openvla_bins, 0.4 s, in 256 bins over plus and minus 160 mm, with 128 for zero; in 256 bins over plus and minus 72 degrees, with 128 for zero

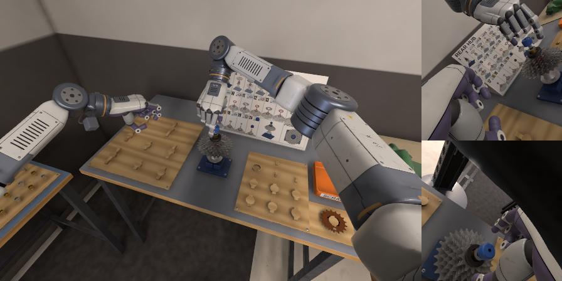R 17 -47 630, -1 73 68, -35 64 -69, 47, tips 15 4 124, 15 89 125, 7 43 74, -10 41 66, -21 40 59. L -192 -53 632, 35 52 78, -77 63 -7, 16, tips 17 -25 106, 17 -69 108, 6 -43 74, -10 -40 66, -21 -39 60. Base. Head -17 43. Camera 591, 0 -73 -69

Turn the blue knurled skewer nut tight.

135 117 143 129 128 127 124 128 128 128 128 128 128 128 128 128 128 128 128 128 128 128 128 128 128 128 128 128 42 128 128 128 128 128 128 128 128 128 128 128 128 128 128 128 128 128 128 128 128
